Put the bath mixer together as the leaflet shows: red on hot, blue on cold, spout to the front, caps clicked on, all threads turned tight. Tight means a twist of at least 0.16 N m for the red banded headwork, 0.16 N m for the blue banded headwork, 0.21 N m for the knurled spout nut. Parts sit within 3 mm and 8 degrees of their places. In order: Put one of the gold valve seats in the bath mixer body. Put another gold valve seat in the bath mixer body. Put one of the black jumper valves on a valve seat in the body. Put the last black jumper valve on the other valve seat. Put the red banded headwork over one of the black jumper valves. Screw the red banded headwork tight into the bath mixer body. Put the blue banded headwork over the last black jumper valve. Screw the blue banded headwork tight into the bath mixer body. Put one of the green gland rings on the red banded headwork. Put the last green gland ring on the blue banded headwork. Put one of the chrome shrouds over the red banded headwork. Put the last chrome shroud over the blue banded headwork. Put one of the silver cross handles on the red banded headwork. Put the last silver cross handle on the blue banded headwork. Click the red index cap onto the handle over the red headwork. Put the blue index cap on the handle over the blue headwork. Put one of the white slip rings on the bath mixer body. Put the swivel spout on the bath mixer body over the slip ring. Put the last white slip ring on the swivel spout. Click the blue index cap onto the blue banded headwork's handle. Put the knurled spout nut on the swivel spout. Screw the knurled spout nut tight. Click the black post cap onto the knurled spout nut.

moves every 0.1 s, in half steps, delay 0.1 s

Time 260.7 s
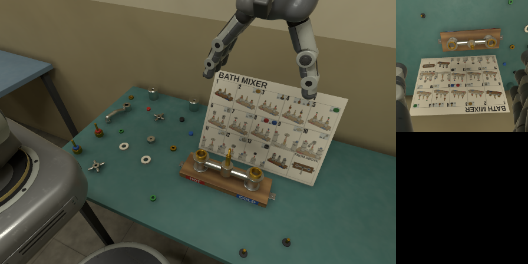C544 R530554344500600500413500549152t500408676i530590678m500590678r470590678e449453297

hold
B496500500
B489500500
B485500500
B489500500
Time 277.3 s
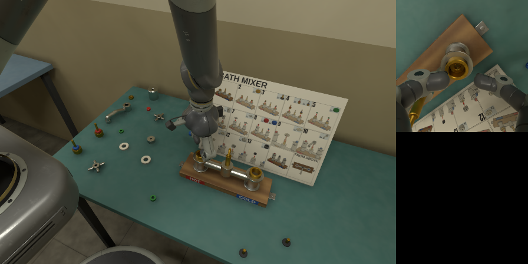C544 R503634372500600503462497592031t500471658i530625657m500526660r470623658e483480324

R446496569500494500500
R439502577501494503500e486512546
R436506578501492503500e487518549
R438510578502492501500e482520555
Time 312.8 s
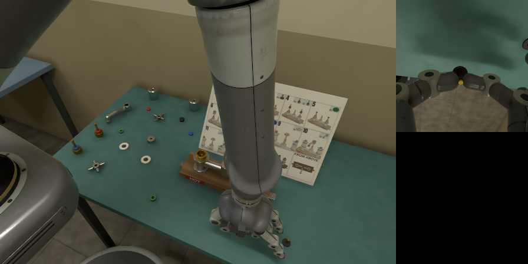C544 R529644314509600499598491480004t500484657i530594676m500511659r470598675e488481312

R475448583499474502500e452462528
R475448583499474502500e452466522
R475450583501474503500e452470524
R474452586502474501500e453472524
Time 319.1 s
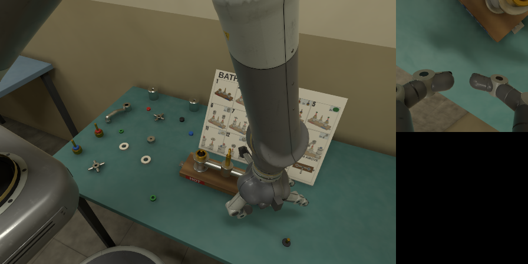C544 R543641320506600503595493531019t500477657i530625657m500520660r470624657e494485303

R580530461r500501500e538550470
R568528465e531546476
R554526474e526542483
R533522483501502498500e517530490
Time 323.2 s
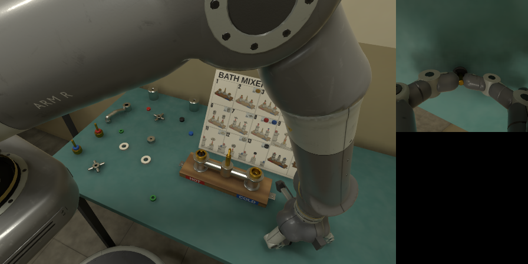C544 R565658309508600502595492529003t500484657i530598675m500511660r470600674e508507295

R485456537i500497501
R476450553
R471446566500502500500
R468446573
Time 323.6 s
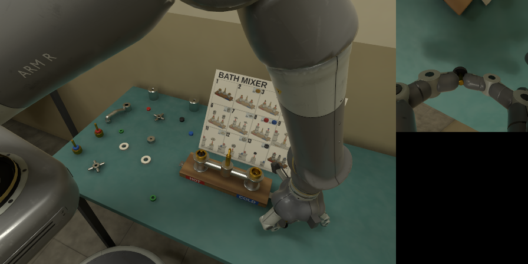C544 R560646320508600502596491528003t500484657i530594676m500511660r470599675e502496302

R467446575499502502500
R467446577499502502500
R467450577
R467456575
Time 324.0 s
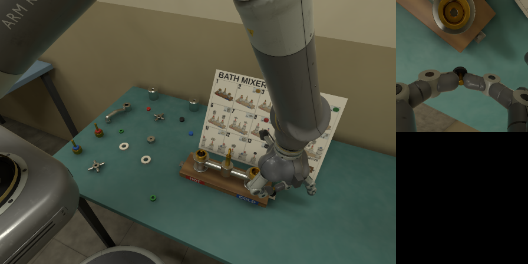C544 R553634337508600502596492527003t500484657i530594676m500511660r470598675e493486313

R470468568499502502500
R477484557
R484500541
R491510522
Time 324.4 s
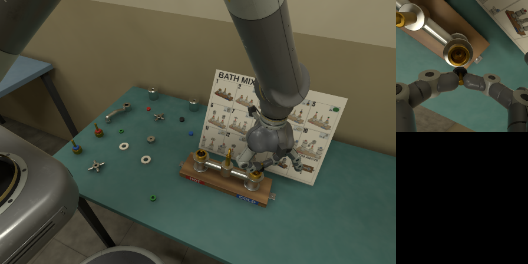C544 R548630349507600502596492526003t500484657i530594676m500511660r470598675e488484319

R496512509
hold
hold
hold
R499506502
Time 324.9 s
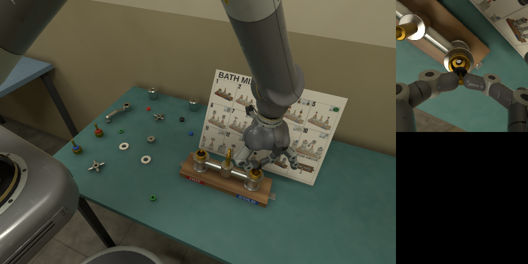C544 R547632351507600502596493526003t500484657i530594676m500511660r470598675e489485321

R499514502
R500520500
R500522500
R500522500501500498500
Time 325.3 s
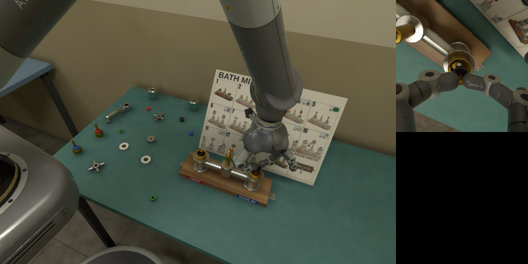C544 R547636352507600502596493526003t500484657i530594676m500511660r470598675e491487322

R500518500
R498514499
R500512500
hold
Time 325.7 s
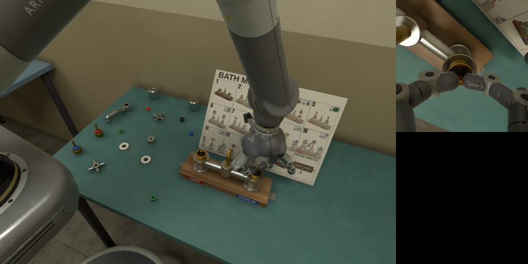C544 R547639352508600502596492526003t500484657i530594676m500511660r470598675e492490323

hold
hold
Rt500502499m500496498r500499500
Rt500501500m500498500r500499500
Rt500499500m500501500r500501500
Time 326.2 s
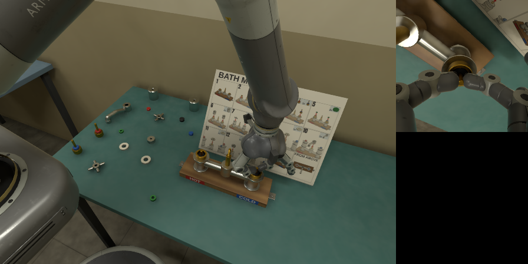C544 R547640352508600502596492526004t500484657i530594676m500511660r470597675e492490323

Rt500498500m500502500r500501500
Rt500496500m500503499
Rt500495500m500504499
Rt500495500
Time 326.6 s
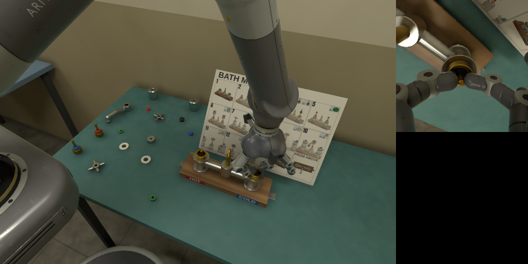C544 R547640352508600502596492526009t500481657i530594676m500514660r470599675e492490323

Rt500496500
Rt500497500
Rt500499500
Rt500501500i500513494m500502500r500511494
Rt500502501i500520489r500514491
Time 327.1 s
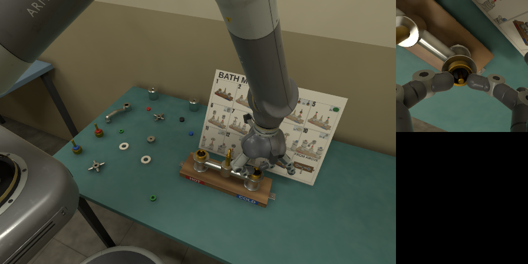C544 R547640352508600502596492526015t500478657i530595676m500516659r470599675e492490323

Ri500523486r500513491
Rr500513489
Ri500509493
R500500500r500515488
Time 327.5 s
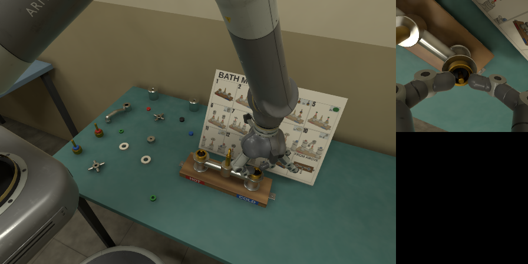C544 R547640352508600502596492526015t500479658i530618663m500518660r470611668e492490323

R500492500
R500482500
R500470500i500502498
R500462500i500503498r500504496
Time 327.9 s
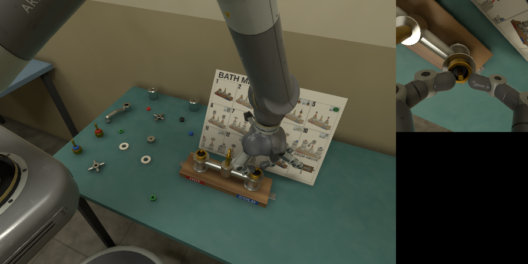C544 R547636352508600502596492526015t500479658i530621660m500518660r470621660e490487322

R500466500i500503497
R500478500i500502498r500504496
R500490500i500501499
R500496500
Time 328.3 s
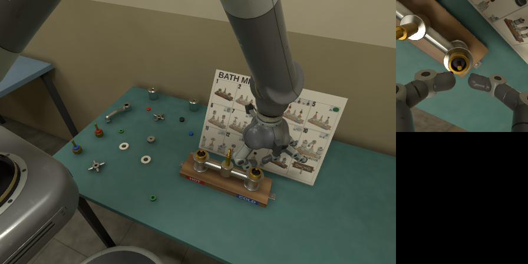C544 R547630352508600502596492526015t500479658i530624657m500518660r470621660e488484321

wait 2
Rt500499500m500501501r500503497
Rt500492508i500496504m500508507r500499501
Rt500472518i500485511m500531519r500489508
Rt500447521i500474517m500549520r500478514
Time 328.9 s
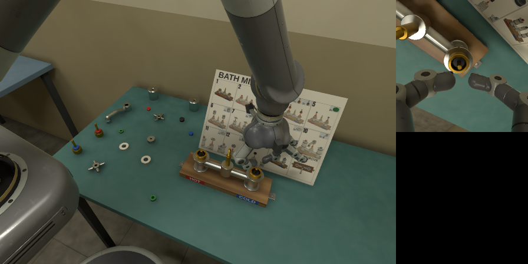C544 R547630352508600502596492526023t500476662i530623658m500522664r470620662e488484321

Rt500439512i500472517m500557511r500478513
Ri500479511m500540502r500480510
hold
Rt500487496m500512497
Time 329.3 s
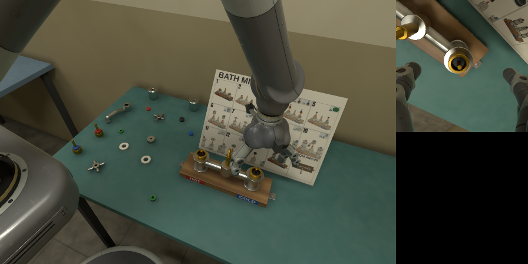C544 R547630352508600502596492526142t500416679i530594677m500582680r470595676e488484321

Rm500507498
Rt500500498i500495500m500499498r500495500
R499494502t500510499i500488500m500489499r500487500
R497484501i500488500r500488500
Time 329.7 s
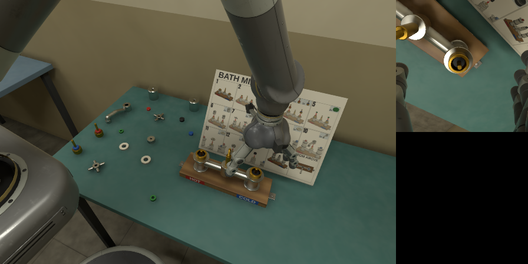C544 R547630352508600502596492526152t500411676i530588678m500586678r470588678e487483321

R494472500t500510500i500489500m500489500r500488500
R488464502500498500500t500508500i500489500m500488500r500488500
R474460505499494502500t500507500i500489500m500487500r500488500
R462458508499490502500t500506500i500489500m500488500r500488500
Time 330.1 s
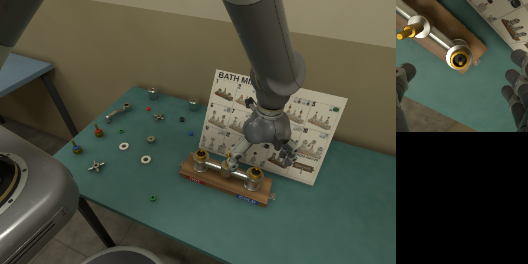C544 R546625352508600502596492527128t500422676i530574678m500573678r470574678e484480320

R447460513499486502500t500506499i500489500m500488500r500488500
R437468518499484502500t500507499i500489500m500488500r500488500e464464488
R430478519499482502500t500508499i500489500m500488500r500488500
R429486521499482502500t500510500i500489500m500488500r500488500
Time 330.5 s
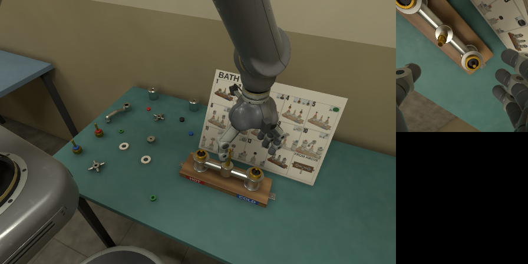C544 R532615355507600503592492538103t500430676i530559678m500556678r470557678e474470317

R427494525499482502500t500510500i500488500m500488500r500488500
R427498526499482502500t500511500i500488500m500488500r500488500
R427500526499482502500t500511500i500488500m500488500r500488500
R427502526499482504500t500511500i500488500m500488500r500488500
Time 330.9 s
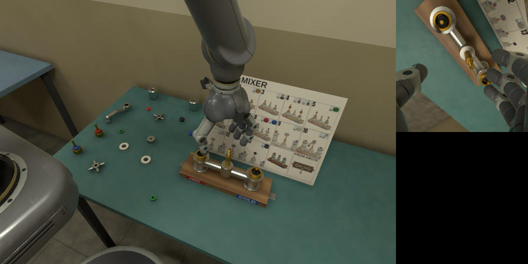C544 R516614361506600503586493551078t500441676i530545678m500542678r470543678e467466319

R428506529499482502500t500510500i500488500m500495500r500490500
R428508529499482502500t500512500i500494500m500495500r500495500
R428508529499482502500t500512500i500495500m500497500r500496500
R429510532499482502500t500512500r500498500
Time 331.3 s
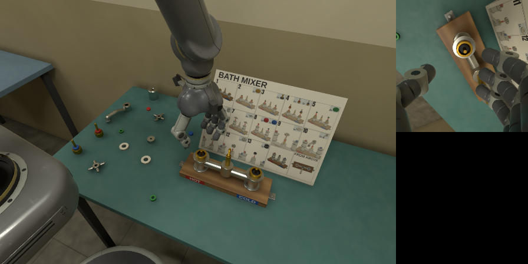C544 R500616367505600503578494562058t500453676i530534678m500534678r470533678e461464323

R429512532499482502500t500508500i500499500m500500501r500499500
R430512530499482502500t500502500i500497500m500498500r500498500
R430512530499484502500t500503500i500499500m500499500r500499500
R431512532499484502500i500498500
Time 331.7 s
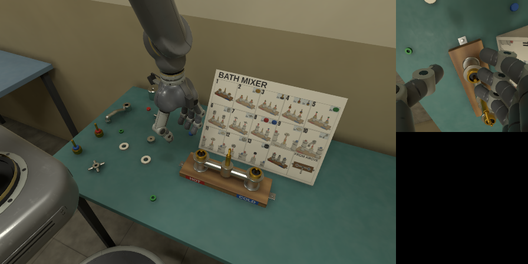C544 R484618374503600503568496573047t500461676i530532678m500532678r470531678e456464329

R431514532499482502500t500506498i500498499m500497499r500498499
R431514532499482502500t500501500i500500499m500499500r500501500
R429514532500482500500t500503500i500499500m500499500r500499500
R429516532500484500500i500502500m500501500r500501500
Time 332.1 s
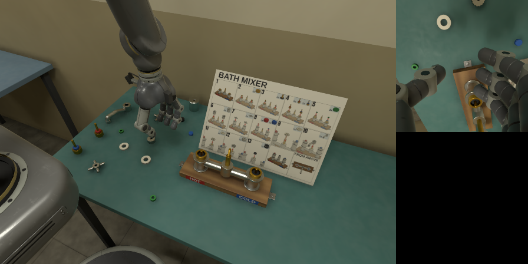C544 R468621382502600503558497581042t500464675i530530678m500530678r470530678e451465336

R431516532499484502500t500502500i500500501m500500499r500499500
R433514533499484502500i500501500m500501500r500501500
R431514532499484502500
R429516532500482500500e481514531
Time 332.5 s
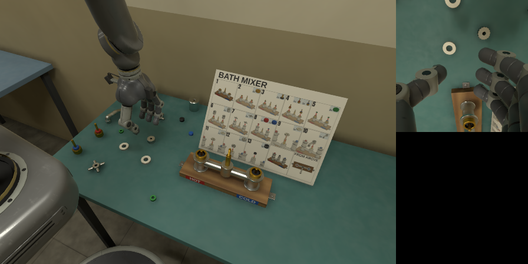C544 R453625389501600502547498588041t500466676i530531678m500531678r470530678e445468344

R431516532500482500500e478516532
R433516533499484502500
R431516532499484502500
R430516530500484500500
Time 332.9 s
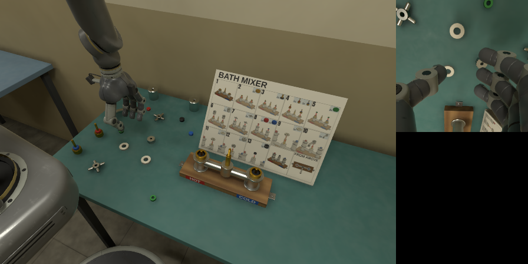C544 R437628397501600501535499594042t500466676i530531678m500531678r470531678e440472352

R430516530500484500500
R431516532499484502500
R432516531499484502500
R430518528500484500500
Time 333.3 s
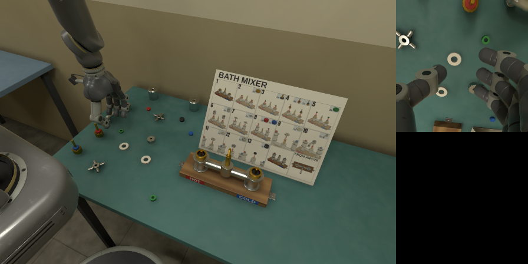C544 R421632404500600500523500597042t500466676i530531678m500531678r470531678e432477359

R433516527500484500500
R441516524500486500500
R454516518502490501500
R465516512501492503500
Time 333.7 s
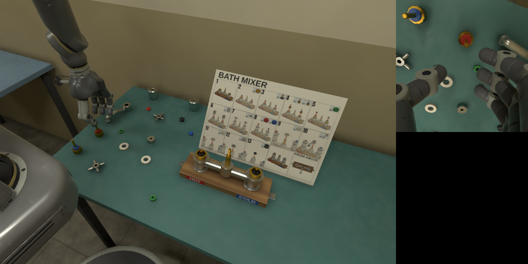C544 R407636409501600500512500599042t500466676i530531678m500531678r470531678e425482365

R477514508
R488512504500498500500
hold
R500502500
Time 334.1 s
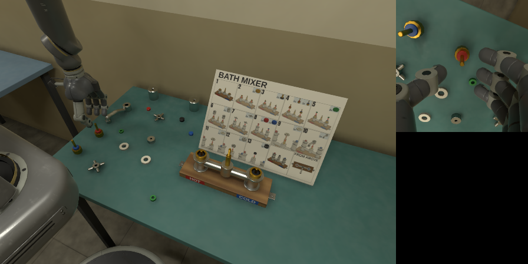C544 R403639411500600500509500600042t500466676i530531678m500531678r470531678e423484367

hold
hold
R500506500
R499516497
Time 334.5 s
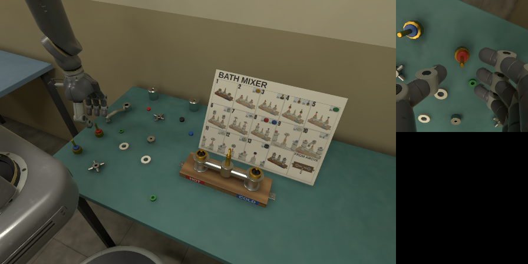C544 R403639411500600500509500600042t500466676i530531678m500531678r470531678e423484367

R499528497
R500536500
R500548500
R500554500
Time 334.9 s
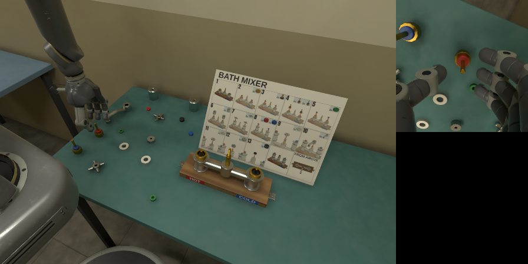C544 R403646411500600500509500600042t500466676i530531678m500531678r470531678e421490372

R501550498
R500540500
R500526500
R501516498
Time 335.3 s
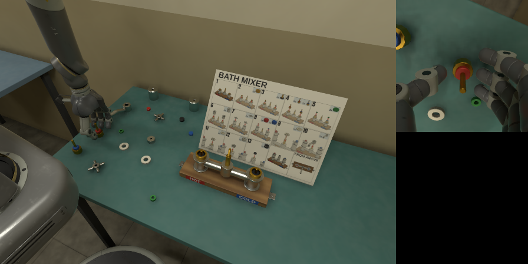C544 R402657411500600500509500600042t500466676i530531678m500531678r470531678e419497376

hold
hold
hold
R500500500t500504500i500496500m500496500r500496500
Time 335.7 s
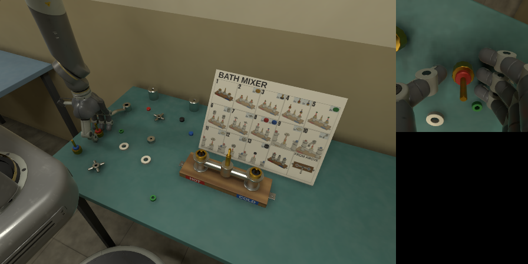C544 R403658410500600500509500600042t500466676i530531678m500531678r470531678e419498376

Rt500511500i500490500m500490500r500490500
Rt500504499i500498500m500498500r500498500
Rt500502500i500498500m500498500r500498500
Rt500501500i500499500m500499500r500499500
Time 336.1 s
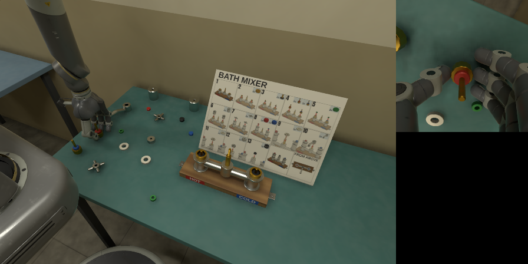C544 R403658411500600500509500600032t500471675i530527678m500527678r470526678e419498377

Rt500509498i500494499m500494499r500494499
Rt500516495i500491498m500491498r500491498
Rt500519493i500490497m500489497r500491497
Rt500515494
Rt500514495i500495498m500484495r500495498
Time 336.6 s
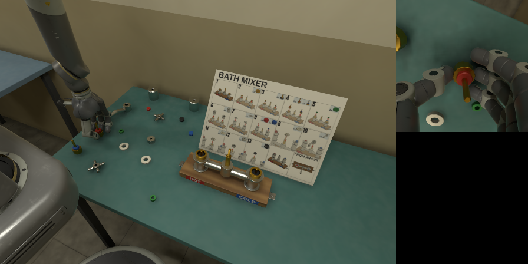C544 R402658410500600500509500600026t500479674i530517676m500528679r470517676e419498376

Rt500511497i500497500m500482495r500497500
Rt500510497
hold
R502500501t500509498i500500501m500484496r500500501
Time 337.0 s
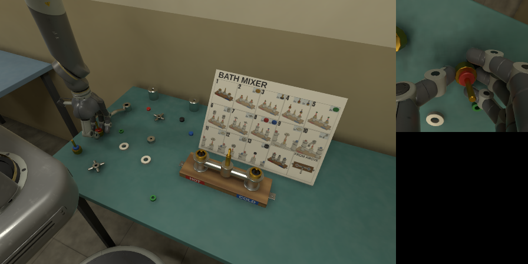C544 R402658410500600500509500600025t500479674i530514675m500528679r470514675e419498376

R502494501t500507499i500502501m500486497r500501501
R500488500t500506499m500487497r500502501
R500482500t500504499i500503501m500488497r500503501
R505478498500498500500t500502499i500504501m500489497r500504501
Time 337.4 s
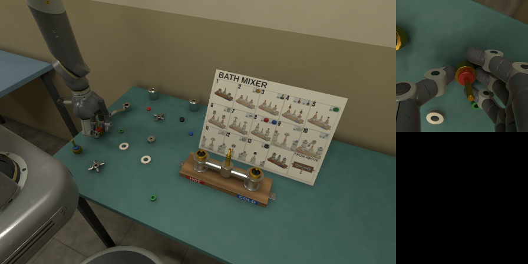C544 R403657411500600500509500600026t500478675i530515676m500528679r470515676e419497376

R521474491500492500500t500501499i500504501m500490497r500504501
R539470483500486500500t500500499m500491498
R559468476500480500500t500501500i500502501r500502501
R575470470500476500500t500504499m500490497r500501500
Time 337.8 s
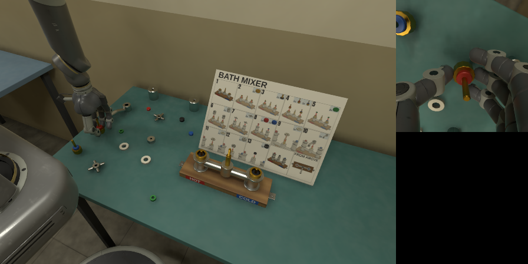C544 R407651409500600500503500600027t500476676i530518677m500526679r470519677e423491373

R583470465498472499500t500508498i500499500m500490497r500498500
R588470464498470499500i500498499r500498499
R588472464499470502500e584476457
R590472463499470502500m500491497e584478452
